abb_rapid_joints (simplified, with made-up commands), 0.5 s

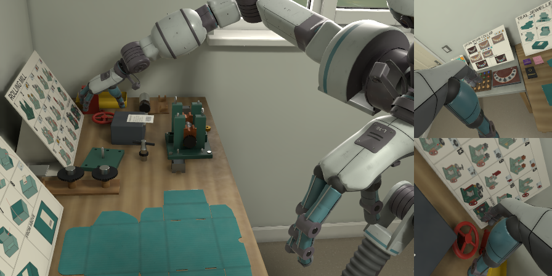R joints 51 103 -59 82 60 -29 27, 485 -973 70, -15 -41 -90, 93 -36 1, 112, tips 21 -9 153, 34 124 155, 9 124 155. L joints 7 128 36 134 89 -58 72, 564 210 372, 0 0 -100, -100 0 0, 119, tips 21 14 152, 30 -130 154, 6 -130 154. Torso joints 463. Base. Camera 986 518 758, -48 -74 -47, -85 52 5
T_ROB_R: MoveAbsJ [51.2,102.7,-58.5,82.4,60.5,-28.5,26.9], v10, fine, tool0;
T_ROB_R: g_MoveTo 112.2;
T_ROB_R: Set_thumb [21.3,-8.5,153.1];
T_ROB_R: Set_index [34.0,123.9,154.8];
T_ROB_R: Set_middle [9.4,124.2,154.7];
T_ROB_L: MoveAbsJ [7.4,128.2,35.5,134.1,88.7,-57.6,72.4], v10, fine, tool0;
T_ROB_L: g_MoveTo 119.0;
T_ROB_L: Set_thumb [21.4,13.5,151.9];
T_ROB_L: Set_index [29.9,-129.6,153.6];
T_ROB_L: Set_middle [5.8,-130.1,154.5];
Set_torso [462.5];
Set_base [0.0,0.0,0.0];

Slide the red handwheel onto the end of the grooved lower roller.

T_ROB_R: MoveAbsJ [51.2,102.2,-58.9,82.8,58.7,-28.6,28.7], v20, fine, tool0;
T_ROB_R: g_MoveTo 112.0;
T_ROB_R: Set_thumb [21.4,-7.8,153.1];
T_ROB_R: Set_middle [9.4,124.4,154.7];
Set_base [0.1,0.0,0.0];
